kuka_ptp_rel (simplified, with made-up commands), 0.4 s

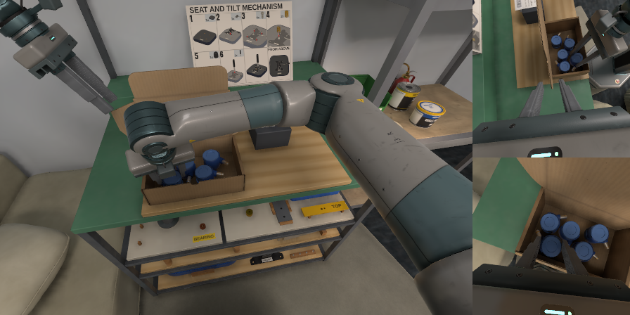R joints 86 0 -88 110 -116 92 88, 515 159 85, 37 13 -92, 35 -94 0, 51. L joints 108 57 -93 95 -62 83 -43, 618 292 251, 6 -42 -91, -99 -14 0, 39. Torso joints 618. Base. Camera 136 -1 548, 69 -3 -73, -5 -100 0

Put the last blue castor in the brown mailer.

R: PTP_REL {A1 -0.39, A2 0.17, A3 -0.42, A4 0.43, A5 -0.94, A6 -0.22, A7 0.45}
R: GRIP(71.1)
